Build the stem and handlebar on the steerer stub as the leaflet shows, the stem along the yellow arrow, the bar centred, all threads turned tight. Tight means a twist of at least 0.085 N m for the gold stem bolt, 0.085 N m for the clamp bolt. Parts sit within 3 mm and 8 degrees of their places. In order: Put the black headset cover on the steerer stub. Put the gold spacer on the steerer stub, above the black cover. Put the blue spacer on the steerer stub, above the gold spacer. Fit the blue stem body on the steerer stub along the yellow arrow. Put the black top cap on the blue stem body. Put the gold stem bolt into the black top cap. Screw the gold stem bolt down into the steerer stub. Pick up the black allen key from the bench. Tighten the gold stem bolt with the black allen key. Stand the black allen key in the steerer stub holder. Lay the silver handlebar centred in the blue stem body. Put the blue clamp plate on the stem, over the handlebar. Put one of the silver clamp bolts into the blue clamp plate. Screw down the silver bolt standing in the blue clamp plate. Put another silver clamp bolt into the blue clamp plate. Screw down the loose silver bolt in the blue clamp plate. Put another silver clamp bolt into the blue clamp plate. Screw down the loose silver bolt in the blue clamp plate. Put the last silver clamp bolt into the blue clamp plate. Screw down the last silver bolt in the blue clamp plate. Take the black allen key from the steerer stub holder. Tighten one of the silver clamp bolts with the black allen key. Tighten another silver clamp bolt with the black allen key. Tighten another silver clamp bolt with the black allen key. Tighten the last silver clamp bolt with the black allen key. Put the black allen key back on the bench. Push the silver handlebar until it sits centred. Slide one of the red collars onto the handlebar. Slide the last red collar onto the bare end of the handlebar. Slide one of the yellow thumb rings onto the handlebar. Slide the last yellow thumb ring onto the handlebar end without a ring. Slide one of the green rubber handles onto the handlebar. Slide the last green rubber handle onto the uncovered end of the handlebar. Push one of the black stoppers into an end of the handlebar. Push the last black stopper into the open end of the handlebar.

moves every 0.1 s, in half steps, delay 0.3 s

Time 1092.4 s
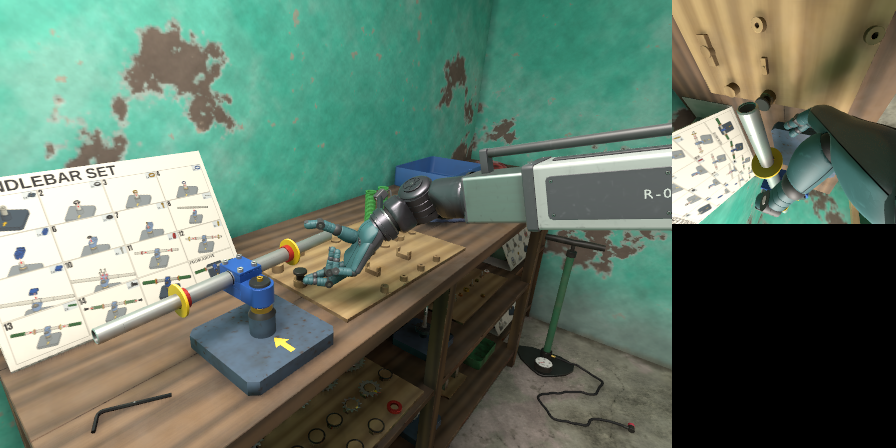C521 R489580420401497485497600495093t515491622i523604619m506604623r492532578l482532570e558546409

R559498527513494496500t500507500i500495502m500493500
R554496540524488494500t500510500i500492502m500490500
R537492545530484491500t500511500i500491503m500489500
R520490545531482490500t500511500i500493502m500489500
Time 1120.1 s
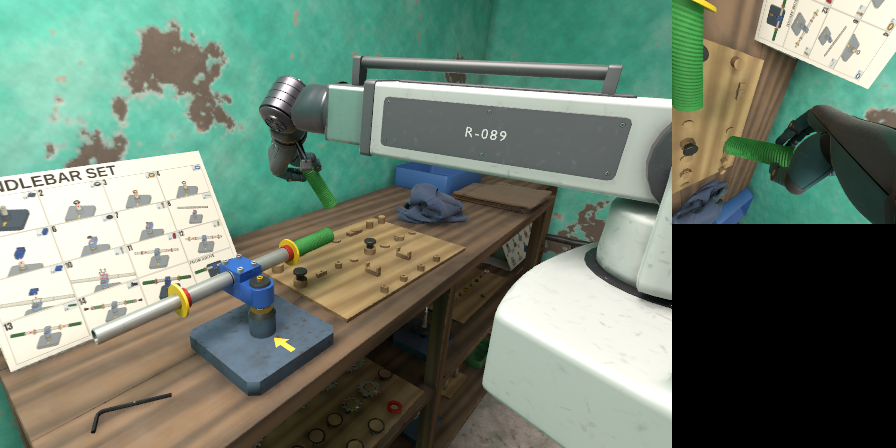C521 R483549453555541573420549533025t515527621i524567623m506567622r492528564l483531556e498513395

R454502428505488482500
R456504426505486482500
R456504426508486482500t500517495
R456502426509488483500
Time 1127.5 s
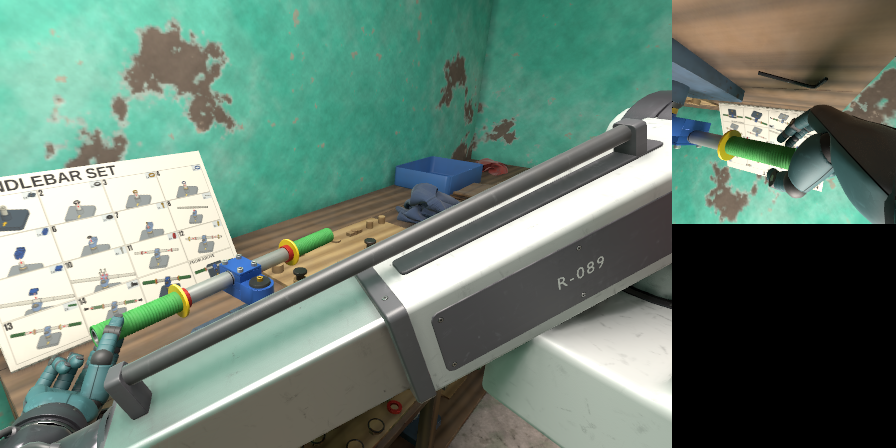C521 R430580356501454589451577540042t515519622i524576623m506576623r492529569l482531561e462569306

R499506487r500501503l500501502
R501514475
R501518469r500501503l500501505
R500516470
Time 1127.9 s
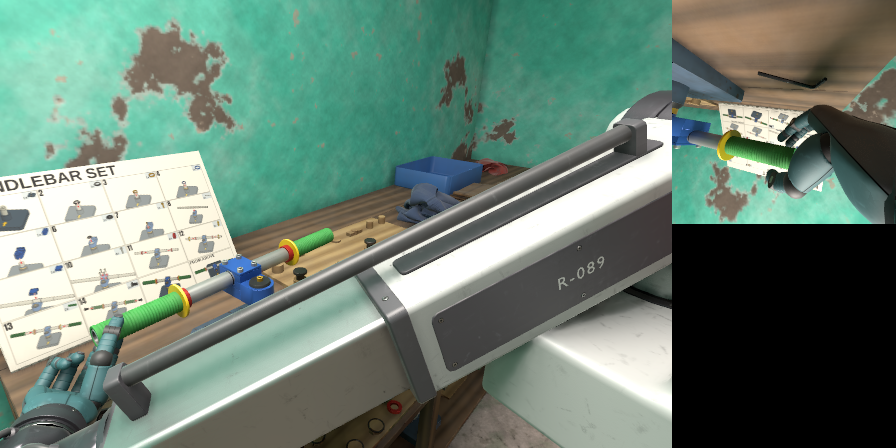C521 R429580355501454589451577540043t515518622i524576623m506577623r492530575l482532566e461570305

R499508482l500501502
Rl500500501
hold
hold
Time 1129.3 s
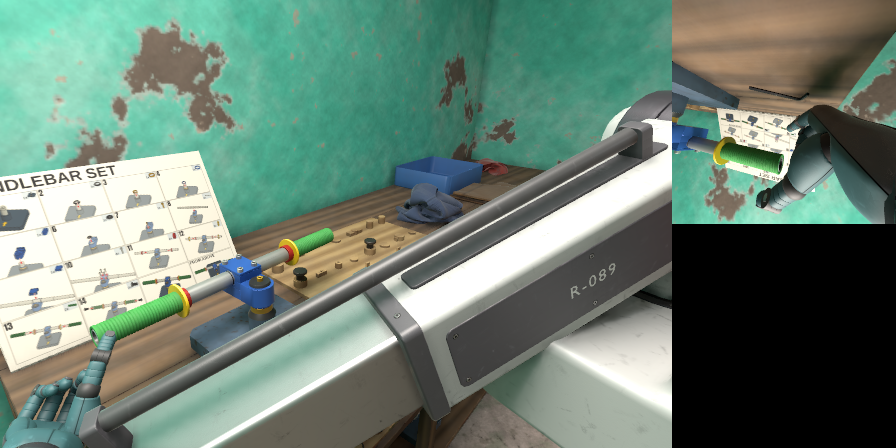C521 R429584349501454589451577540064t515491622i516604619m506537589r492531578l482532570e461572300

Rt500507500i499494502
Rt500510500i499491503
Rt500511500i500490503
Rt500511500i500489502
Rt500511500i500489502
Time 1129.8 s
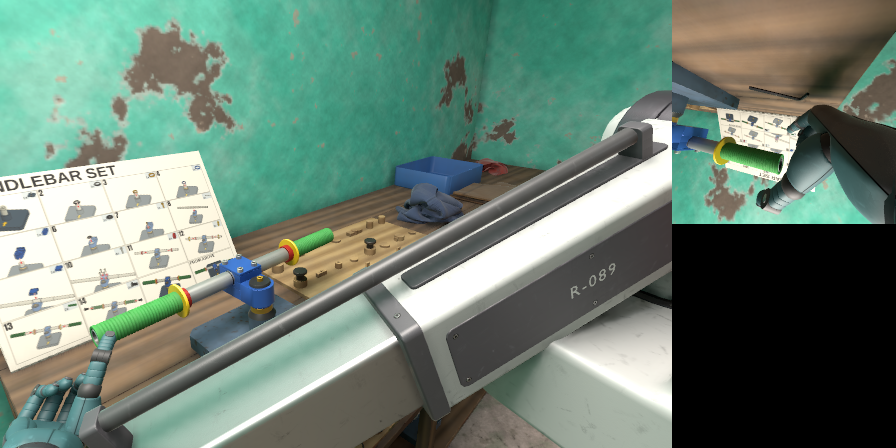C521 R429584349501454589451577540056t515497622i515598620m506537587r492531578l482532570e461572300

Rt500510500i500490501
Rt500507500i500491501
Rt500506500i500493500
Rt500504500i500495500
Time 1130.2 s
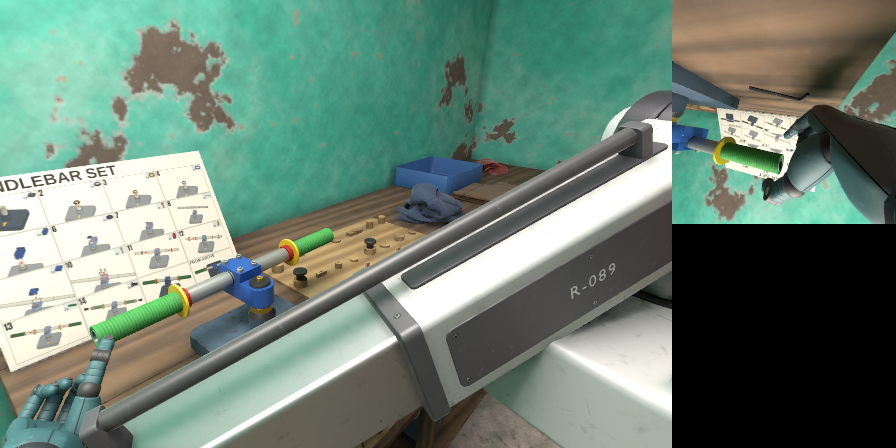C521 R429584349501454589451577540036t515510622i515585623m506537587r492531578l482532570e461572300

Rt500505500
Rt500501500
Rt500501499i500493500m500499498r500500498l501500500
Rt500497500i499499500m500500499r500500499l500500501
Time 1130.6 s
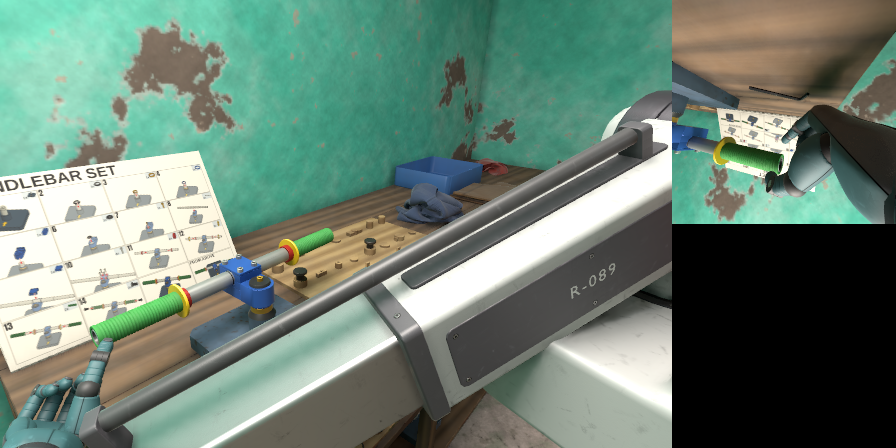C521 R429584349501454589451577540026t515516622i516578623m506537587r492531578l482532570e461572300

Rt500501500i499499500
Ri500499500
Rt500503500i500501500
hold
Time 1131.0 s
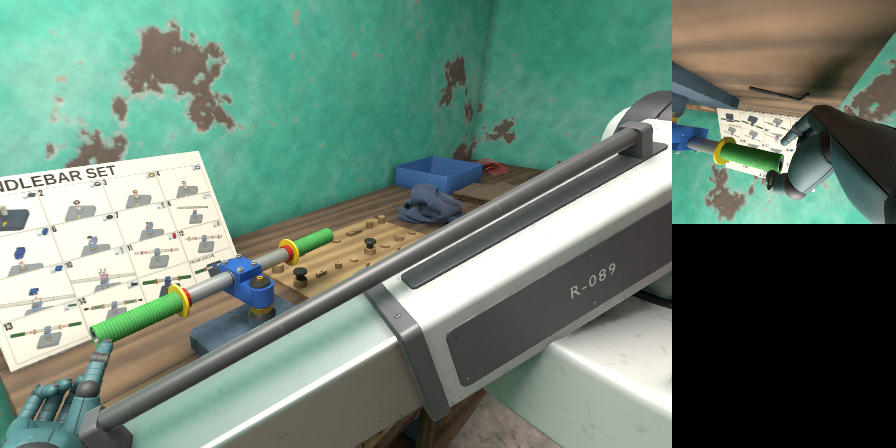C521 R429584349501454589451577540024t515517622i515575623m506537586r492531578l482532570e461572300

Rt500502500
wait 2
R527496499
R554488499
R572472507497504500500
R577454518493508498500
R564434536487516495500
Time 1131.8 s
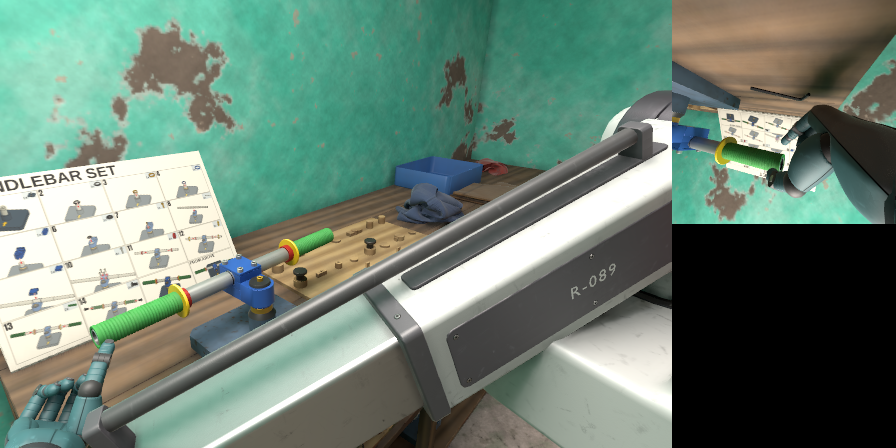C521 R433583348501454589451577540022t515519622i515576623m506537586r492531578l482532570e467571299

R545422551485522495500
R532430558480524497500
R529446560476528498500
R529462558475528499500
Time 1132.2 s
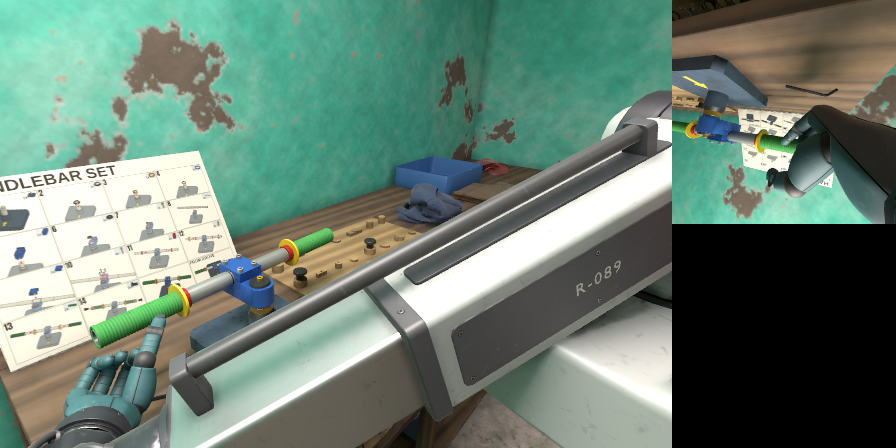C521 R448572353508460592456581539022t515519622i515576623m506537586r492531578l482532570e476555306

R528476556475528499500
R526486555475528499500
R525492553475526499500
R526494555474526502500
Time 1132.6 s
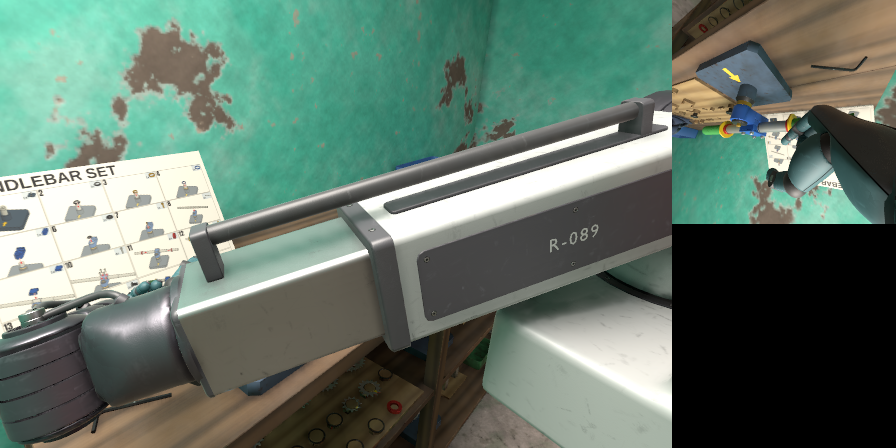C521 R455562366526477594464588531022t515519622i515576623m506537586r492531578l482532570e473539318

R526496555476526503500
R526496555476526503500
R526496555474526505500
R526496555474528508500
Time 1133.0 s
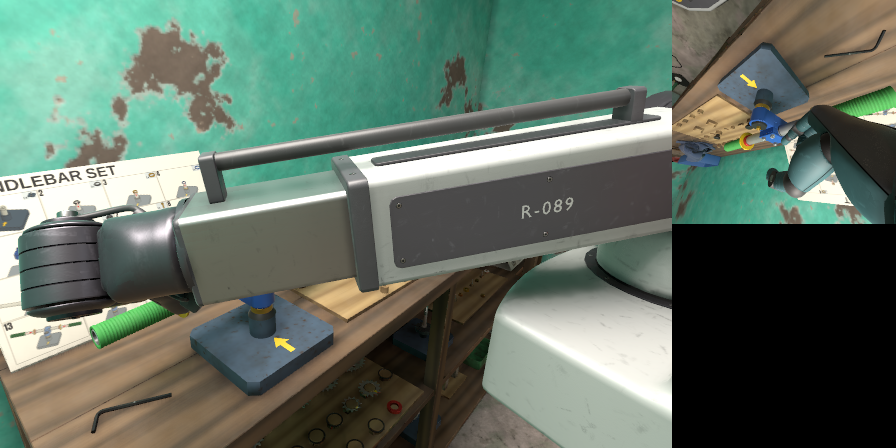C521 R462561377544495589469593520022t515520622i515576623m506537586r492531578l482532570e470530333

R526496555474528508500
R526494555476526509500
R528496556476526509500
R528496556477526511500
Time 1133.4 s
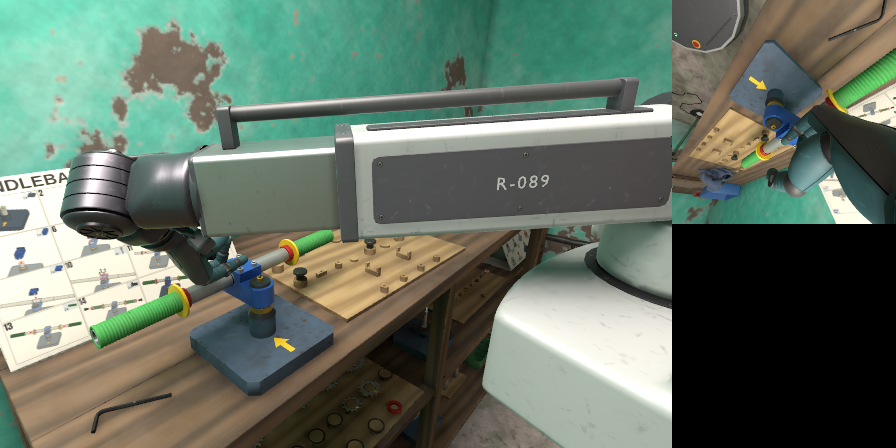C521 R468561388562514578468594508022t515520622i515576623m506537586r492531578l482532570e469523351

R528496556477526511500
R529496558477524511500
R529496558477524513500
R529496558478526515500
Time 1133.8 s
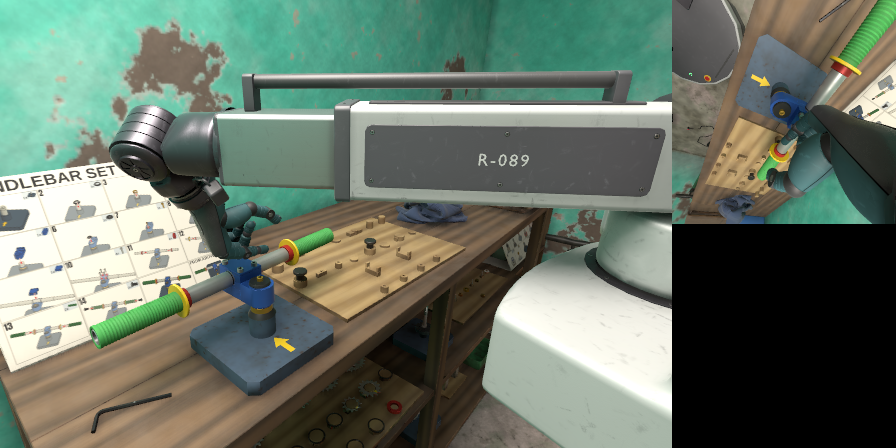C521 R475560399574532560462592498022t515520622i515576623m506537586r492531578l482532570e472516370

R529496558478526515500
R531498559478526515500
R532498558480526516500
R532496558480524516500
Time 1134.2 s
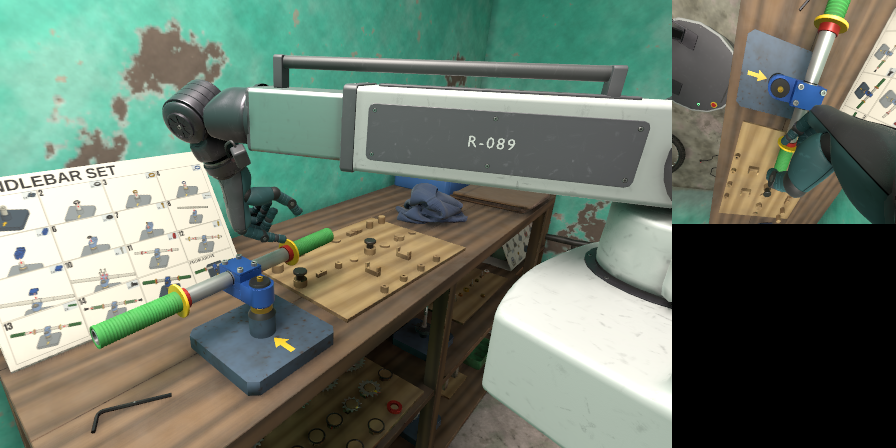C521 R481560410579548538451587491022t515520622i515576623m506537586r492531578l482532570e478511391

R532496558481524518500
R533498559481526518500
R533498559481526518500
R533498559482524519500
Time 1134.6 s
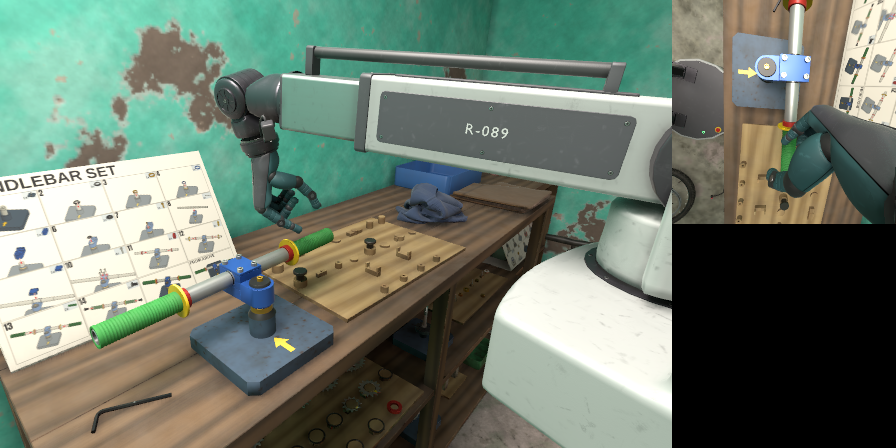C521 R488560421577562513439578488022t515520622i515576623m506537586r492531578l482532570e489507411

R535498558484524521500
R535498558485524522500
R535498558485524522500
R536498556485524522500
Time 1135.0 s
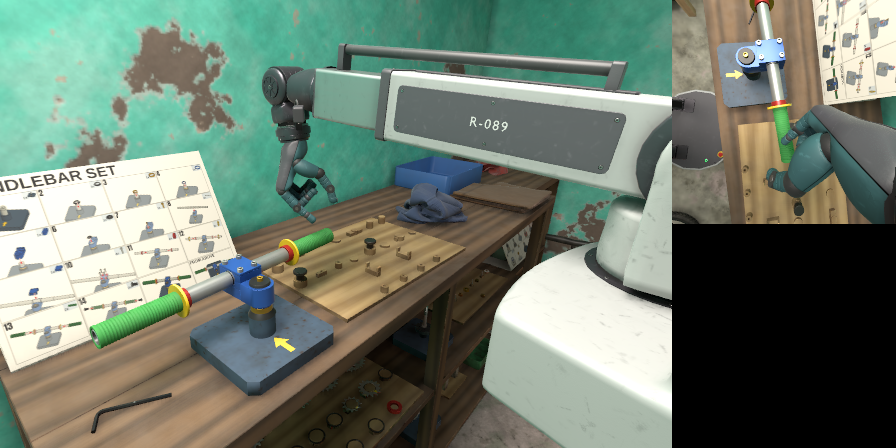C521 R495560433567573489426567491022t515520622i515576623m506537586r492531578l482532570e502506430

R536500556486524524500
R538500558486524524500
R538500558489524524500
R536500556489524524500
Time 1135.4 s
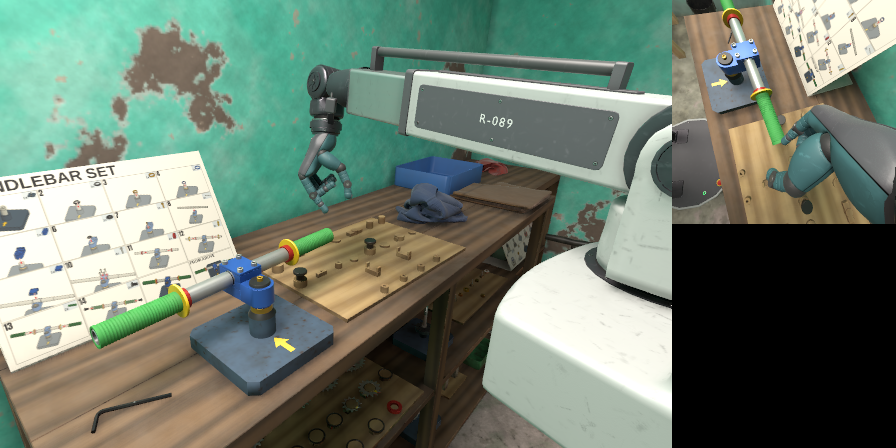C521 R501560443553580472416554498022t515520622i515576623m506537586r492531578l482532570e514506442

R536500556491524525500
R538504558492524527500
R539512556492524527500
R541524558492524527500
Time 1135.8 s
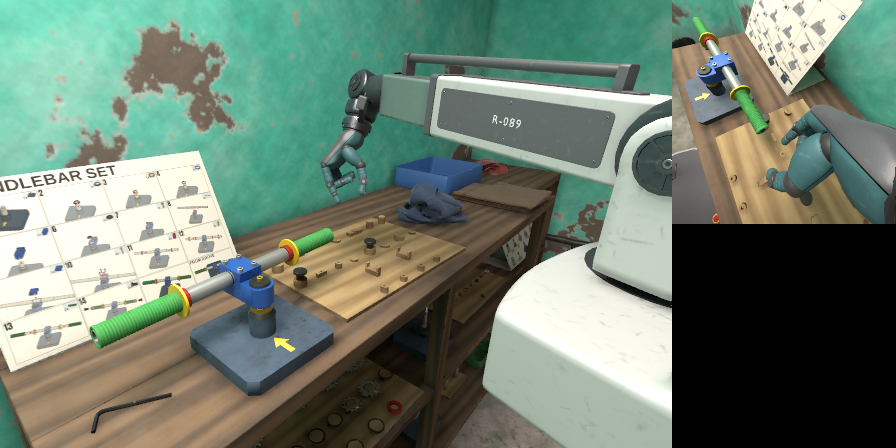C521 R509560456527585455407536512022t515520622i515576623m506537586r492531578l482532570e536510458

R540536561495524527500
R539556559498522524500
R538576555498520521500
R534586551498518518500
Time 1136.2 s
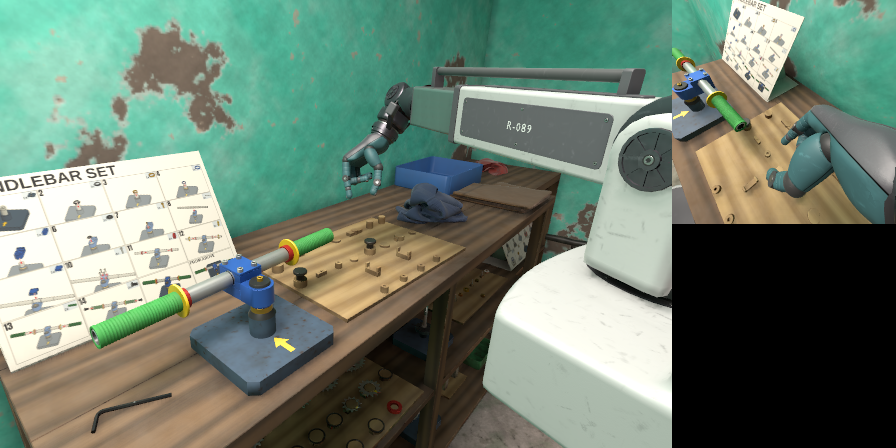C521 R517563468500585447405517528022t515520622i515576623m506537586r492531578l482532570e554518468

R528588542500516514500
R516576520501510510500
R504556502501506504500
R499530496
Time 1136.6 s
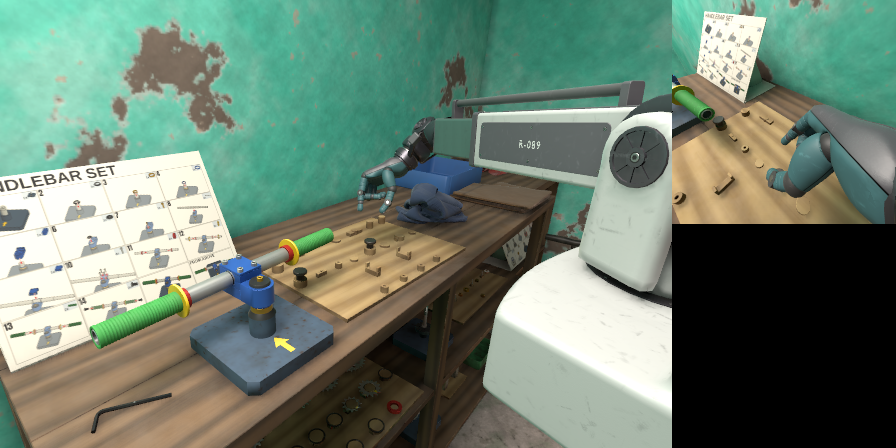C521 R524580480479582447409503541022t515520622i515576623m506537586r492531578l482532570e567538474

hold
hold
hold
hold
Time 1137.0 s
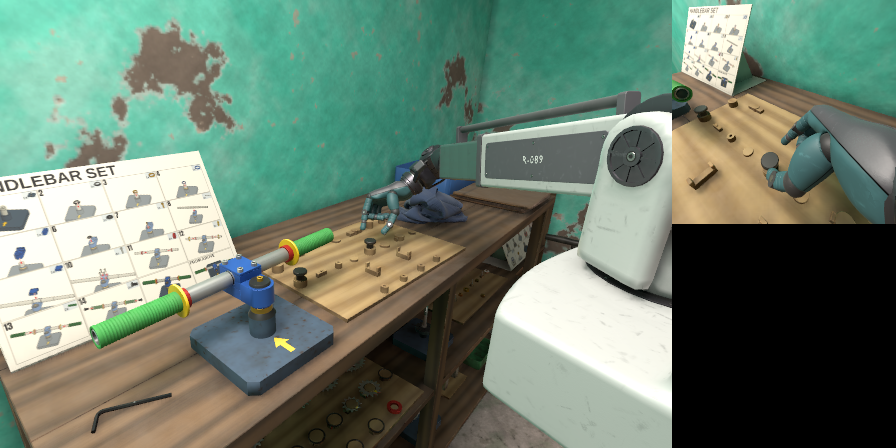C521 R525590481474581448411500545022t515520622i515576623m506537586r492531578l482532570e568545473

hold
R499502499
hold
R499502501
hold
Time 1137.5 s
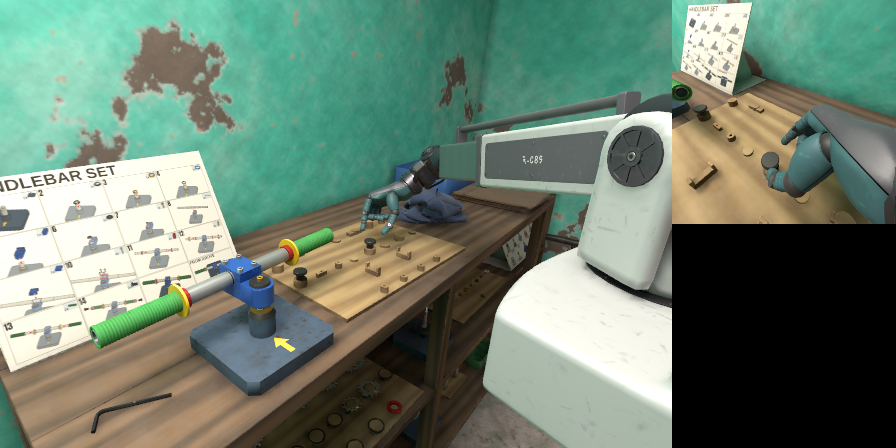C521 R525590481474581448411500545022t515520622i515576623m506537586r492531578l482532570e568545473

hold
R497510494
R493522487
R492526486
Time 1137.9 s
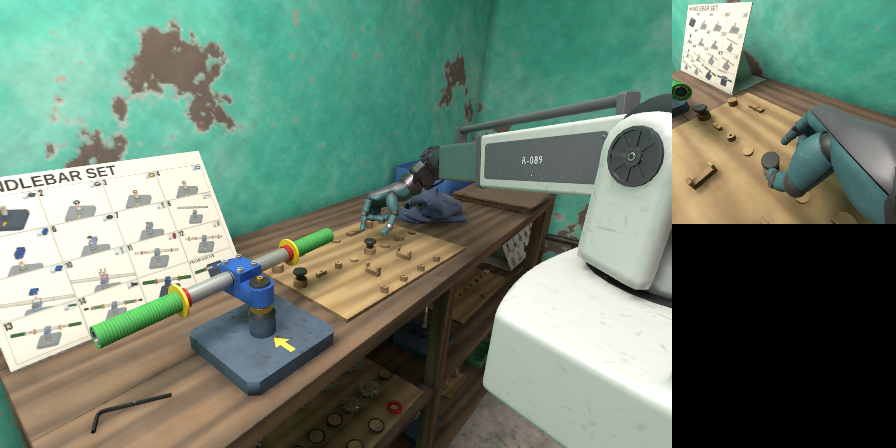C521 R525590481474581448411500545022t515520622i515576623m506537586r492531578l482532570e568545473

R491524487
R493514493
R499504499
hold
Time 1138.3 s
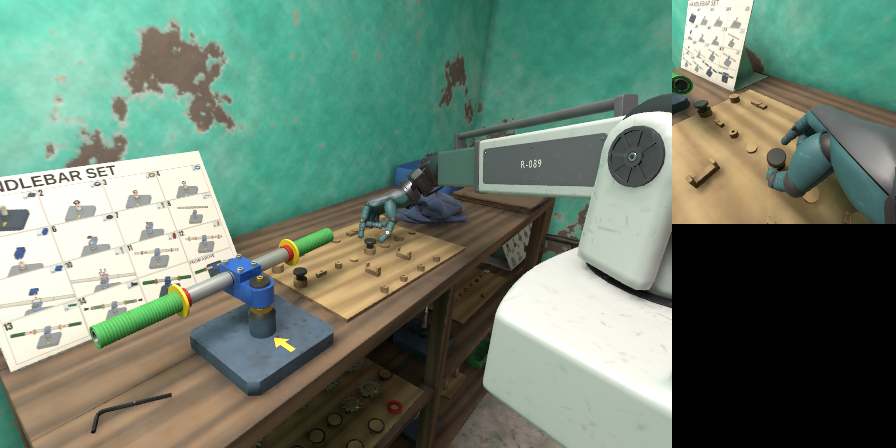C521 R523595478474581448411500545022t515520622i515576623m506537586r492531578l482532570e566549470

Rt500504500i500495500
Rt500505500i500494500
Rt500505500i500493500
Rt500505500i500493500
Rt500504500i500493499
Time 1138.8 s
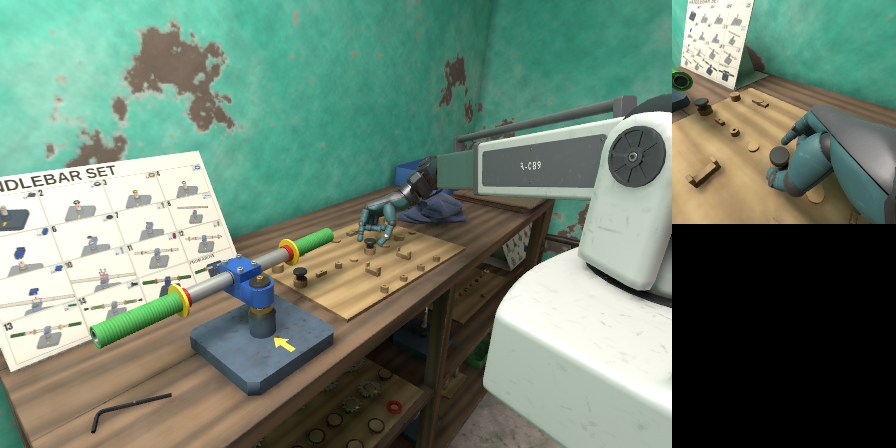C521 R523596477474581448411500545017t515522622i515572623m506537586r492531578l482532570e566550470

Rt500505499i501494499
Rm500499500l501500500
Rt501509497i501492499m501498497r500499497l501500497
Rt501513496i501488498m501498496r500499496l502499496
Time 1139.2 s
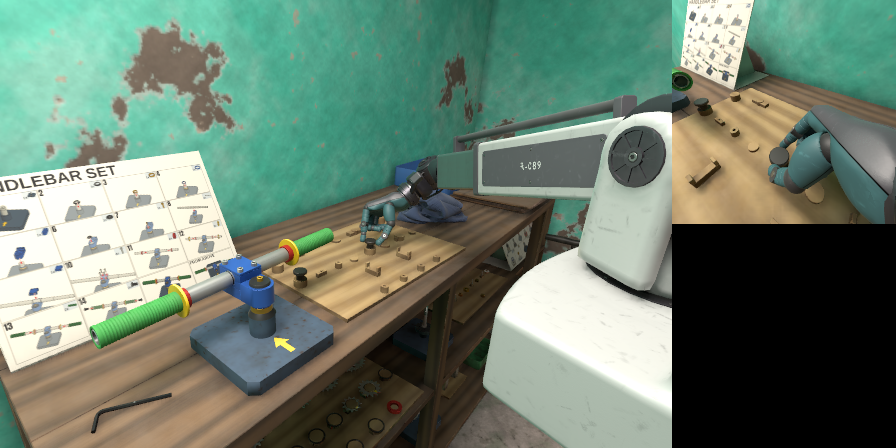C521 R523596477474581448411500545012t515525623i515566623m506537586r492531578l482532570e566550470

Rm500498496r500499496
Rt501512497i502486497m500498496r500499496l502500496
Rm500498496r500499496l502500496
Rt502513496m500499496r500499496
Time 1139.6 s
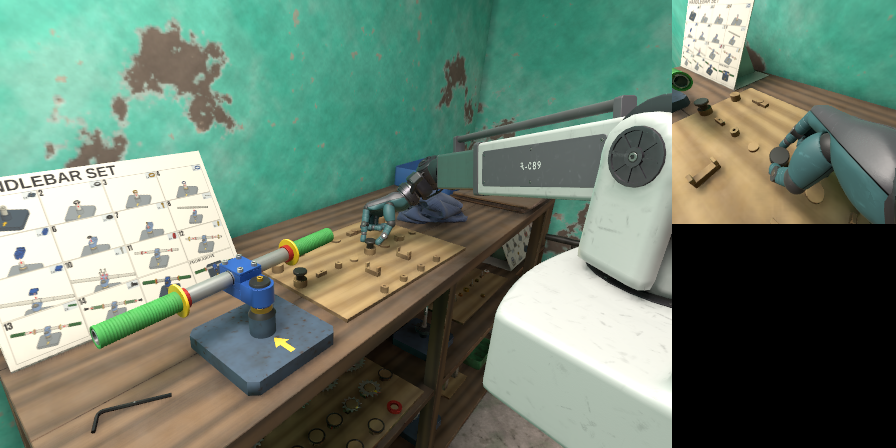C521 R523596477474581448411500545009t515526622i515566623m507535583r492530575l483531567e566550470

Rm500499496r500499496l501499496
Rm500499496r500499496l500499496
R499490501m500499496r500499496
R499472501m500499496r500499496l500500498
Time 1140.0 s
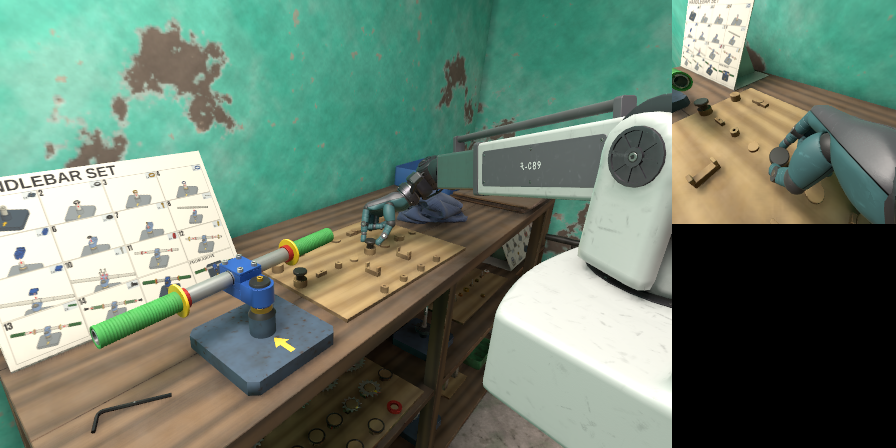C521 R523596477474581448411500545008t515526622i515566623m506533578r492529571l484531562e566550470

R499456499t501513497m500499496r500500496l500501498
R497446497
R490438490500498497500m500500497r500500497
R477430475496494493500
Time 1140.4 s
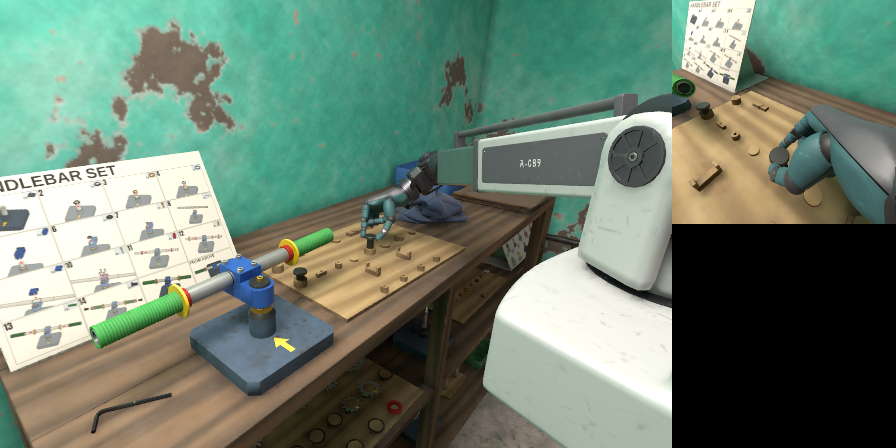C521 R523592477474581448411500545008t515526622i515566623m507532574r492528567l483530559e566547470

R467428465495492489500m500501498r500501497
R463430461496492487500
R459436456495492483500
R452446449494490479500
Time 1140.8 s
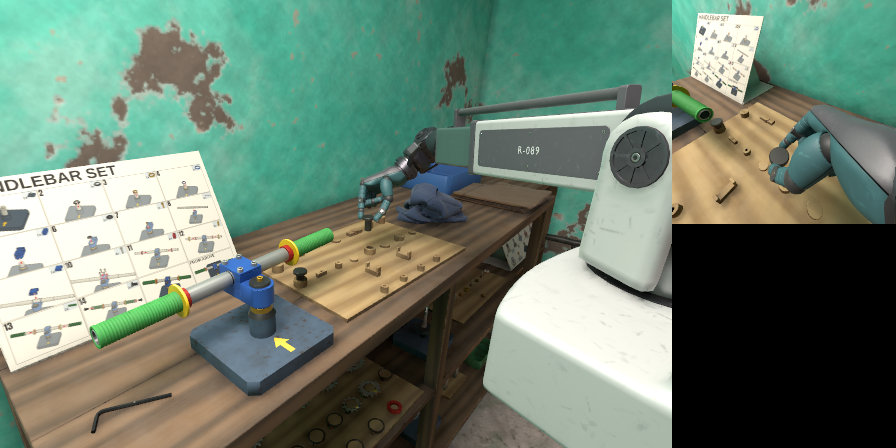C521 R519575472481582446409506542008t515526622i515566623m507532571r492528565l483531557e560531466

R448462444497490476500
R447478443497490473500
R447490443497490473500
R448496442498490472500
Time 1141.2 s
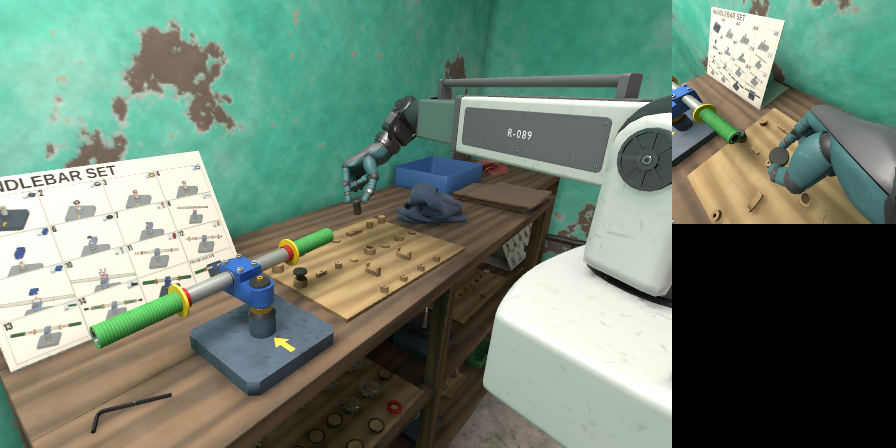C521 R509564461498582443409522535008t515526622i515565623m507533570r492529564l483531557e546517459

R448498442502490470500
R447500440505490470500
R445502439507490472500
R445500439508492473500
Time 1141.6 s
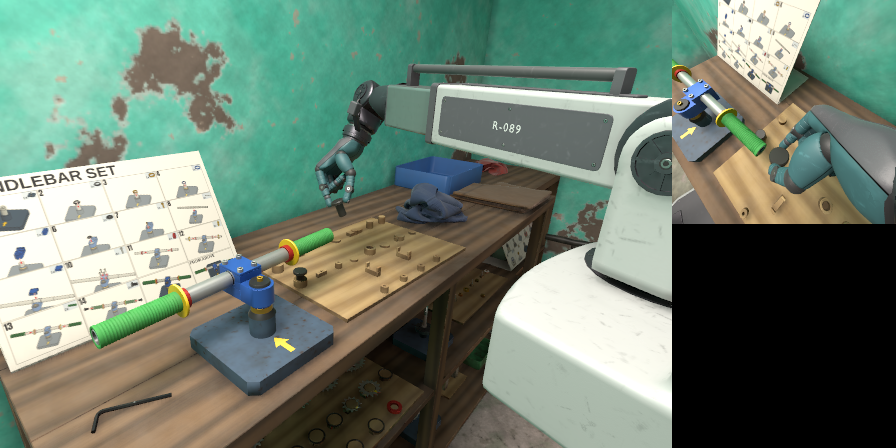C521 R498562448520580444414542528008t515526622i515565623m507533570r492529564l483531557e527512450

R445500439511492473500
R447500437514492474500
R447500437515492475500
R447500437516492476500
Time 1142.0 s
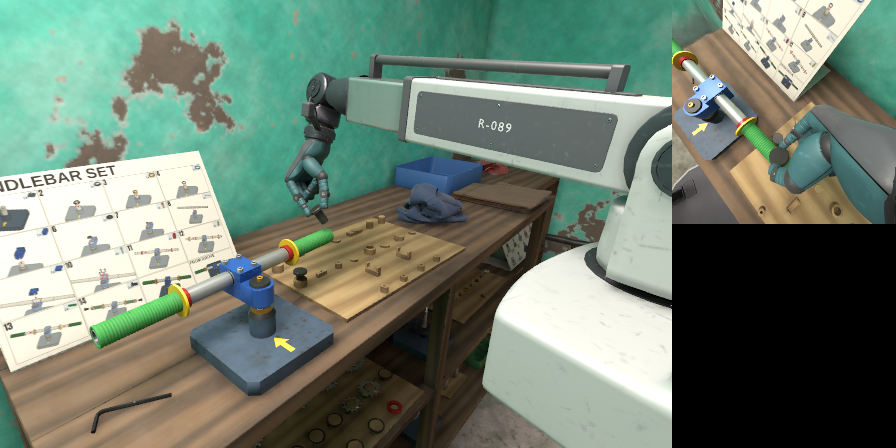C521 R488562436539577450421556526008t515526622i515565623m507533570r492529564l483531557e511510440

R447500437518494478500
R446500436519494479500
R447502435522494482500
R448502436523494484500
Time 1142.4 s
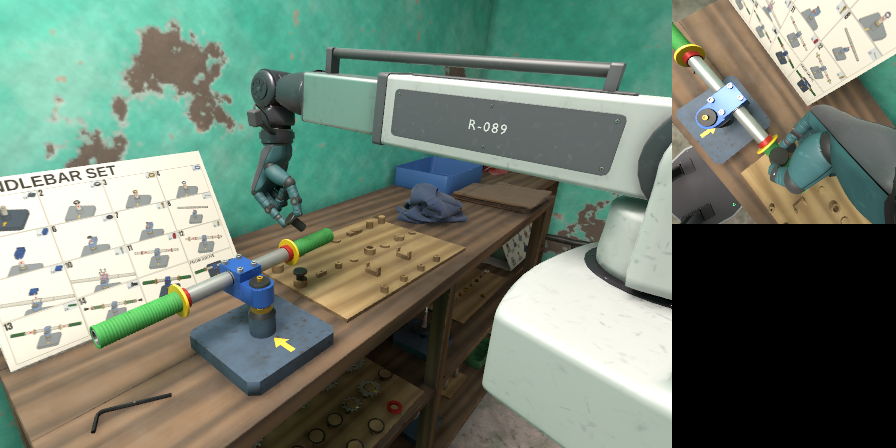C521 R476562420558573464433568530008t515526622i515565623m507533570r492529564l483531557e487508419

R448500436525492485500
R448500436526492487500
R448500436527494488500
R448500436527494491500
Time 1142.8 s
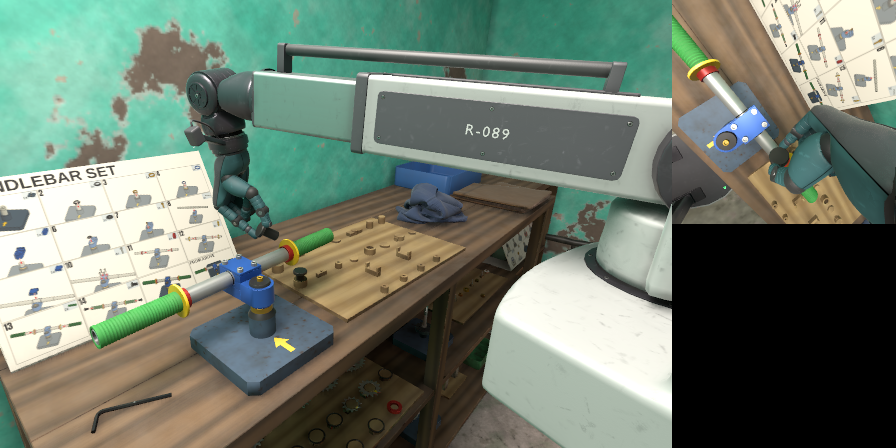C521 R464562406569569480441570540008t515526622i515565623m507533570r492529564l483531557e470508398

R451500436529494492500
R453500438527492494500
R453500438527492497500
R453502438530492500500
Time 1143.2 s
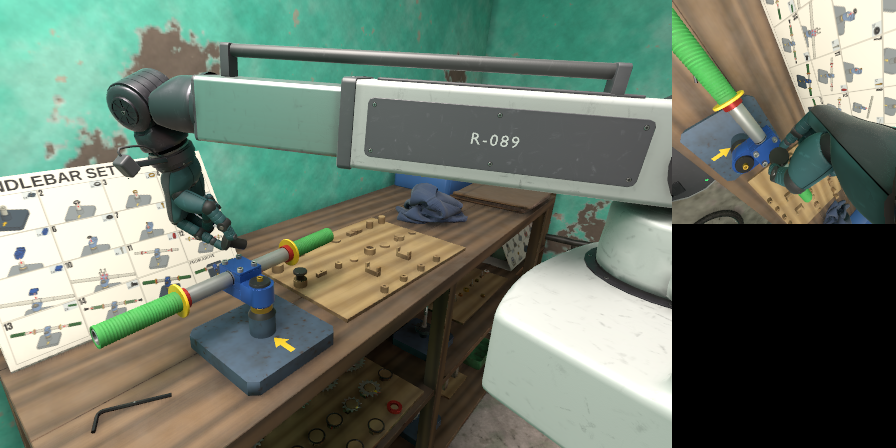C521 R454563394575566496444566550008t515526622i515565623m507533570r492529564l483531557e460509382

R453502438530492502500
R452500440528492504500
R454500442528492504500
R457500442528492507500
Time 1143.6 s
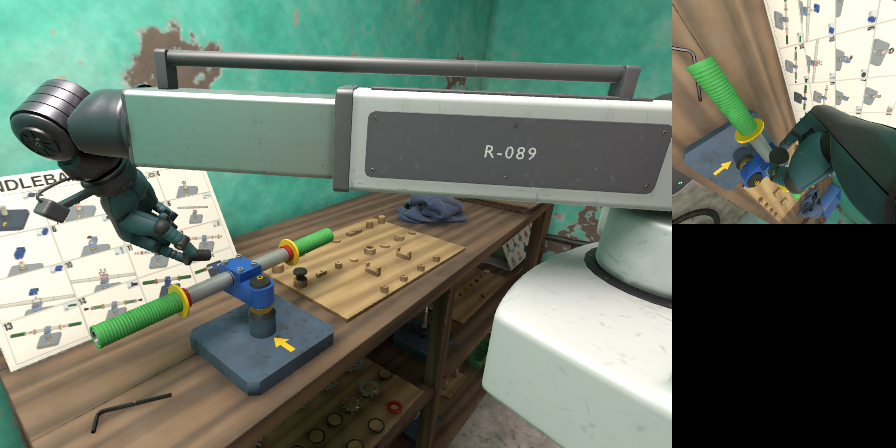C521 R442563378576563518442553562008t515526622i515565623m507533570r492529564l483531557e447514354

R457500442528492509500
R458500443527490511500
R458502443527490511500
R457506442525490512500
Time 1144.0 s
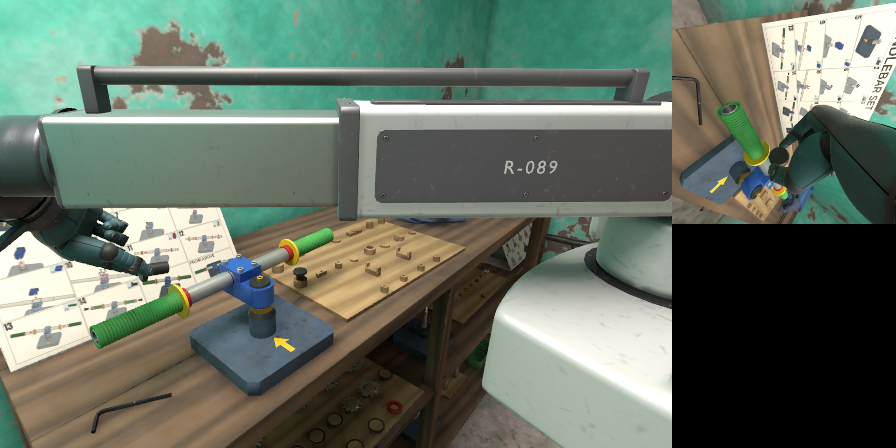C521 R432563366571561536436535568008t515526622i515565623m507533570r492529564l483531557e440518333

R454512439524490516500
R451518436522490518500
R461520449518490513500
R480518472512492510500
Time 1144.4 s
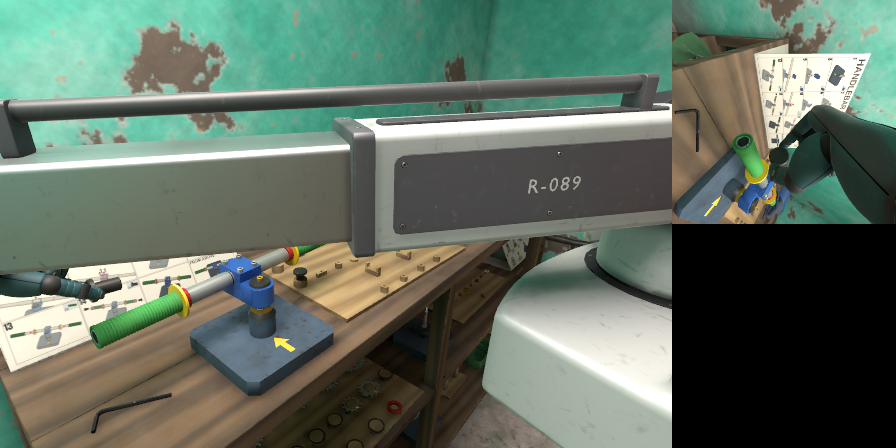C521 R421564353562558553428515568008t515526622i515565623m507533570r492529564l483531557e437525314

R495512491507496507500
hold
hold
R500498503500500500500
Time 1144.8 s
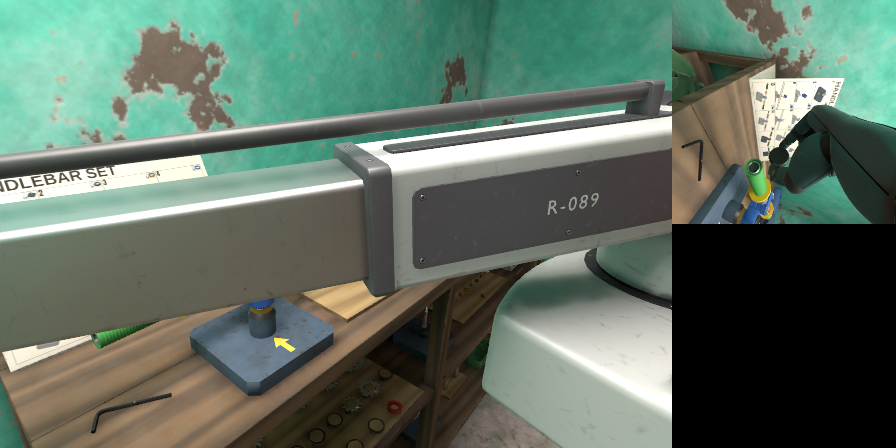C521 R415568345554557562424501565008t515526622i515565623m507533570r492529564l483531557e435532304

hold
R500500503
hold
R501500504
R503500506
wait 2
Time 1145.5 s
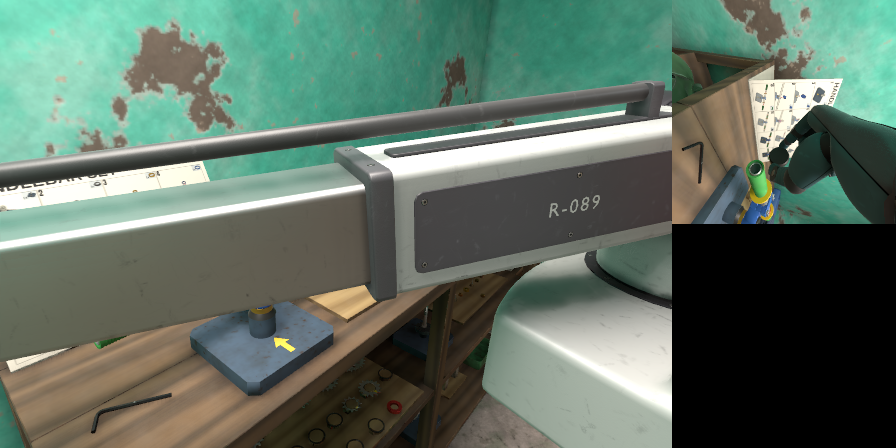C521 R415568345554557563424501565008t515526622i515565623m507533570r492529564l483531557e435532304

R500498503
hold
R501502501
R507520499501498499500
R513538496
R516542499501498499500
